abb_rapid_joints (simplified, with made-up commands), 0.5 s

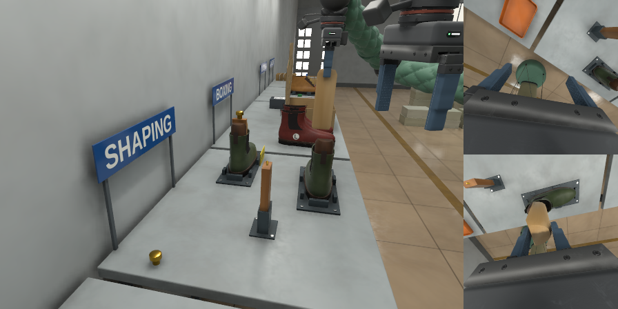R joints 120 80 -90 116 108 -113 60, 564 -508 411, 0 0 -100, -34 -94 0, 41. L joints 113 28 -87 107 -67 97 -98, 640 -28 402, 0 0 -100, 0 -100 0, 110. Torso joints 576. Camera 950 390 502, -11 -93 -35, -99 11 0
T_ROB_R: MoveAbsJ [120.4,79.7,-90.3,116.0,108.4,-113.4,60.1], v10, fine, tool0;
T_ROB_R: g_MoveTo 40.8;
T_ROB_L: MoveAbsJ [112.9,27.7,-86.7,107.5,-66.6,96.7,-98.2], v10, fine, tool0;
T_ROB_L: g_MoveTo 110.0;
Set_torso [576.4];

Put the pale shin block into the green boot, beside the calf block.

T_ROB_R: MoveAbsJ [119.9,81.6,-89.9,118.0,108.4,-113.8,60.4], v40, fine, tool0;
T_ROB_R: g_MoveTo 28.8;
